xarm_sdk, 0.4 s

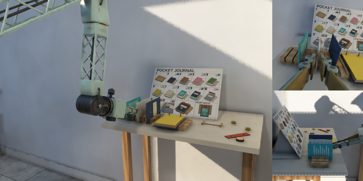R 880 -117 78, 94 -4 -34, -4 -100 0, 13. Base. Camera -139 -732 423, 85 50 -19, 50 -87 -4
arm.set_servo_cartesian([880.4, -116.8, 78.3, -179.9, -70.3, -2.3])
arm.set_gripper_position(63)
base.move(0.0, 0.0, 0.0)

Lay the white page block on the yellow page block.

arm.set_servo_cartesian([895.9, -117.4, 79.3, -180.2, -70.0, -2.2])
base.move(-0.1, 0.0, 0.0)
